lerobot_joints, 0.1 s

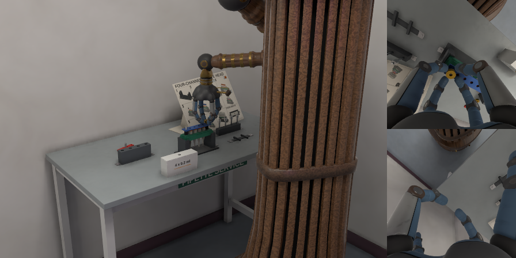R joints 59 -12 -57 120 -11 -113 -32, 470 -206 169, 0 -1 -100, 91 42 0, 32, tips 0 -25 163, 146 0 157, 0 26 163, -146 0 157. L joints -72 57 123 121 -45 -84 -50, 446 248 150, 0 -1 -100, -98 -20 0, 31, tips 0 26 179, 25 0 179, 0 -25 178, -25 0 179. Torso joints 590. Base. Camera -1631 800 909, 91 -21 -35, -23 -97 -1
{"right_j1.pos": 59.2, "right_j2.pos": -11.9, "right_j3.pos": -57.1, "right_j4.pos": 120.4, "right_j5.pos": -11.2, "right_j6.pos": -113.2, "right_j7.pos": -32.0, "right_grip.pos": 16, "right_thumb_x.pos": 0.0, "right_thumb_y.pos": -25.3, "right_thumb_z.pos": 162.6, "right_index_x.pos": 145.8, "right_index_y.pos": 0.0, "right_index_z.pos": 157.5, "right_middle_x.pos": -0.1, "right_middle_y.pos": 26.0, "right_middle_z.pos": 163.1, "right_ring_x.pos": -145.9, "right_ring_y.pos": 0.0, "right_ring_z.pos": 157.5, "left_j1.pos": -71.9, "left_j2.pos": 57.2, "left_j3.pos": 122.8, "left_j4.pos": 121.4, "left_j5.pos": -45.1, "left_j6.pos": -84.3, "left_j7.pos": -50.4, "left_grip.pos": 16, "left_thumb_x.pos": 0.0, "left_thumb_y.pos": 25.5, "left_thumb_z.pos": 178.6, "left_index_x.pos": 25.1, "left_index_y.pos": 0.0, "left_index_z.pos": 178.7, "left_middle_x.pos": -0.2, "left_middle_y.pos": -25.0, "left_middle_z.pos": 178.5, "left_ring_x.pos": -25.2, "left_ring_y.pos": 0.1, "left_ring_z.pos": 178.6, "t1.pos": 590.1, "forward.pos": 0.0, "left.pos": 0.0, "turn_left.pos": 0.0}

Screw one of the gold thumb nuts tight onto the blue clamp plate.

{"right_j1.pos": 59.2, "right_j2.pos": -11.9, "right_j3.pos": -57.1, "right_j4.pos": 120.4, "right_j5.pos": -11.2, "right_j6.pos": -113.2, "right_j7.pos": -32.0, "right_grip.pos": 16, "right_thumb_x.pos": 0.0, "right_thumb_y.pos": -25.4, "right_thumb_z.pos": 162.6, "right_index_x.pos": 145.3, "right_index_y.pos": 0.0, "right_index_z.pos": 157.8, "right_middle_x.pos": -0.1, "right_middle_y.pos": 26.1, "right_middle_z.pos": 163.1, "right_ring_x.pos": -146.7, "right_ring_y.pos": 0.0, "right_ring_z.pos": 157.1, "left_j1.pos": -67.2, "left_j2.pos": 63.8, "left_j3.pos": 125.2, "left_j4.pos": 121.2, "left_j5.pos": -48.9, "left_j6.pos": -77.7, "left_j7.pos": -28.6, "left_grip.pos": 16, "left_thumb_x.pos": 0.0, "left_thumb_y.pos": 25.7, "left_thumb_z.pos": 178.6, "left_index_x.pos": 24.8, "left_index_y.pos": 0.0, "left_index_z.pos": 178.7, "left_middle_x.pos": -0.4, "left_middle_y.pos": -24.4, "left_middle_z.pos": 178.5, "left_ring_x.pos": -25.3, "left_ring_y.pos": 0.3, "left_ring_z.pos": 178.6, "t1.pos": 590.1, "forward.pos": 0.0, "left.pos": -0.1, "turn_left.pos": 0.0}
